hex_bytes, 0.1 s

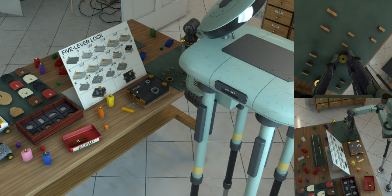R 222 1128 1664, 0 100 0, 96 0 -26, 23. Base. Camera 1960, 0 63 78, 100 0 0

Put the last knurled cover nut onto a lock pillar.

7D27E577580280073AE10800800800
